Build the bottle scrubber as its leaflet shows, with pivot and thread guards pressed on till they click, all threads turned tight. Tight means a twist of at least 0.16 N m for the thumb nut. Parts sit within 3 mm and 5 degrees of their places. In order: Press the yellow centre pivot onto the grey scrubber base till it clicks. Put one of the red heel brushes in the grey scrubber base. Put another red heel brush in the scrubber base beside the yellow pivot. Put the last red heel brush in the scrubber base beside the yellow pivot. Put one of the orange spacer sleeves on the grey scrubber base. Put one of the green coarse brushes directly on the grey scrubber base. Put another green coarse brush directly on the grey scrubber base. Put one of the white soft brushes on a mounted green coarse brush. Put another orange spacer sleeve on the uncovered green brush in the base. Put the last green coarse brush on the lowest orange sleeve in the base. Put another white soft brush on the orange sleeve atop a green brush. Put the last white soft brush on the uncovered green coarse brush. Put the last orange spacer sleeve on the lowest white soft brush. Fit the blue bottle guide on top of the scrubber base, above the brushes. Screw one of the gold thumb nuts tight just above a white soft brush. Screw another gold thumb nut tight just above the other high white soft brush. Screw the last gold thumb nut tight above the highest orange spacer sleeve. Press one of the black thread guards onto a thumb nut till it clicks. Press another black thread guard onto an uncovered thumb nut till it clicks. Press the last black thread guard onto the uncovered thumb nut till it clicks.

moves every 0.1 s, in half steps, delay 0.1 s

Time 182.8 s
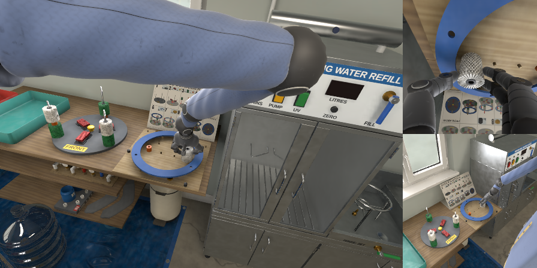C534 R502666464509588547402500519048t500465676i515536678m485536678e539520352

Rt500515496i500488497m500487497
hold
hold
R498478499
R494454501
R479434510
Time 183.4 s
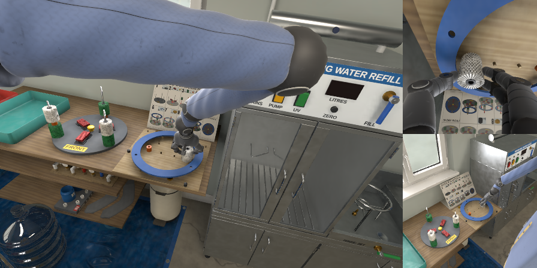C534 R502663464509588547402500519047t500465676i515535678m485535678e540519350

R458426522
R436434537e487480540
R423448547
R416458552
R414468548
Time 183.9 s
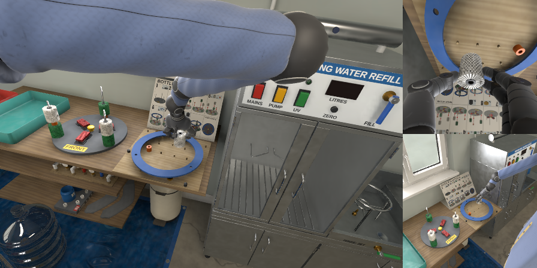C534 R487646474509588547402500519047t500465676i515535678m485535678e537515360

R411470549e466490583
R411472549e460490584
R412470551e457488585
R413472550
R413472550
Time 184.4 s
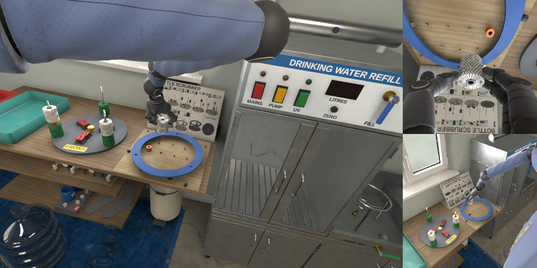C534 R463638488509588547402500519047t500465676i515535678m485535678e525512383

R413470550
R413470550e440486578
R413472550e437482578
R413472550
R413472550
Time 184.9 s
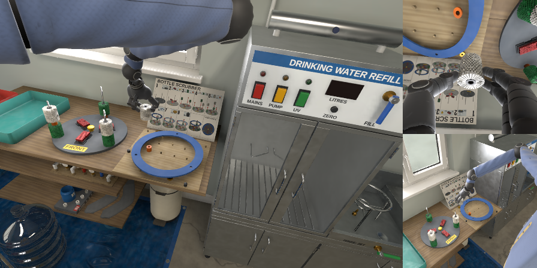C534 R440630503509588547402500519047t500465676i515535678m485535678e509509405

R411470549
R413472550e428486567
R412472551e424482567
R411470549
R413470547
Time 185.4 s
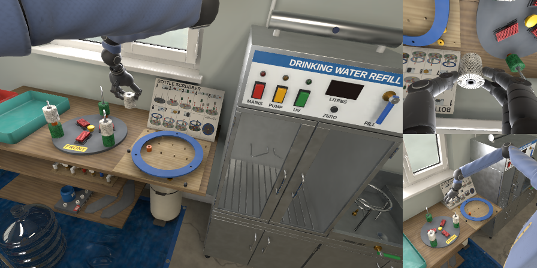C534 R416623517509588547402499519047t500465676i515535678m485535678e489506422

R414472548
R412472551501500498500e415486551
R412472551
R411472549
R414472548
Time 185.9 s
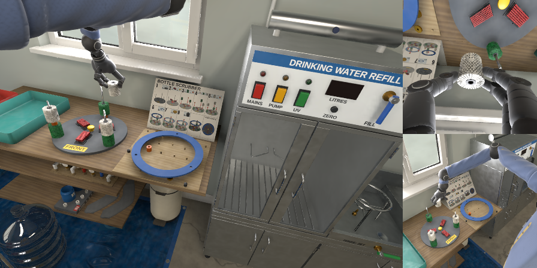C534 R392615532509588547402500519047t500465676i515535678m485535678e466503436

R415476547e412492537
R420480543
R443490531
R466500518
R487502505
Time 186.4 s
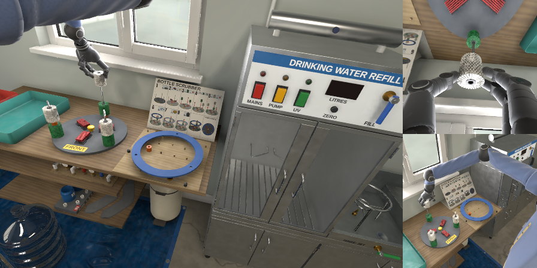C534 R373610543510588547402500519047t500465676i515535678m485535678e447503443

R494500498
hold
hold
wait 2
R499500497
hold
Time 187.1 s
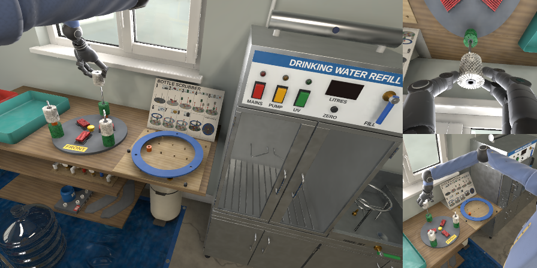C534 R372611544509588547402500519047t500465676i515535678m485535678e447503443

hold
R498500496
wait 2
R499502497
R501506498
R504510498
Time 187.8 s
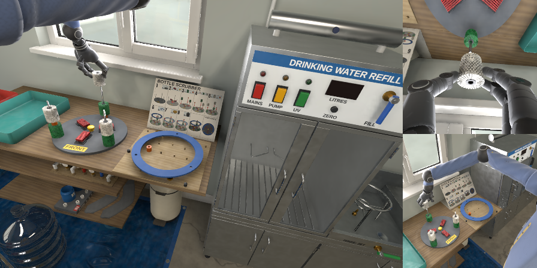C534 R372611544509588547402500519047t500465676i515535678m485535678e448503443

R505510496
R502510497
R498508496
R497508498
R497508498
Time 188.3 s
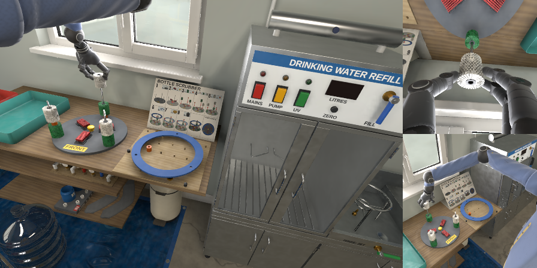C534 R373614544509588547402500519047t500465676i515535678m485535678e448505443

R497510498
R497508498502500501500
R498508499
R499506497
R498504496
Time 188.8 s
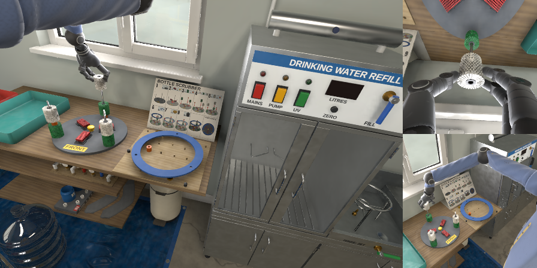C534 R373616544509587548402499519047t500465676i515535678m485535678e448507443

hold
hold
R498518499
R498538499e491516503
R498556496
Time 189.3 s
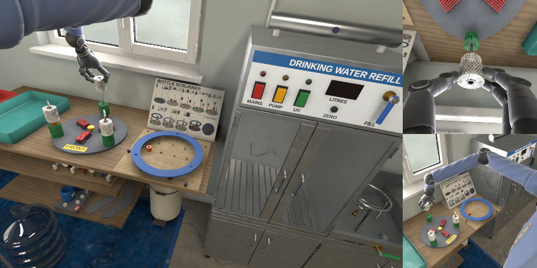C534 R373621544509588547402500519047t500465676i515535678m485535678e448509443

R497564498
R499570497
R498566496
R497550498e490530500
R497534498t500511497i500492498m500491498e492514502
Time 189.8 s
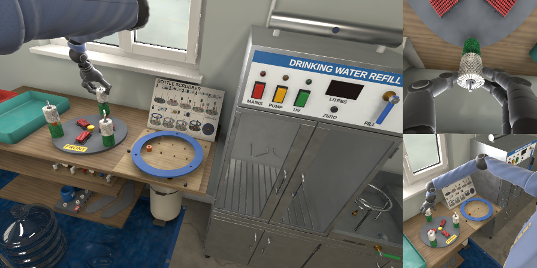C534 R373638544509588547402500520047t500465676i515535677m485535678e445519444

R497514498t500504499i500497499m500497499e497508501
R498506496t500499500i500501500m500501500
Rt500498500i500502500m500502500
Rt500497500i500503500m500503500
Rt500496500i500504500m500504500
Rt500493500i500506500m500507500
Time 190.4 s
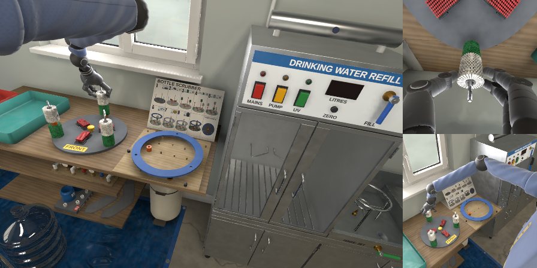C534 R373640543509587548402500519053t500462676i515537677m485538678e445520444

Rm500504500
hold
hold
Ri500501501
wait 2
R497480491
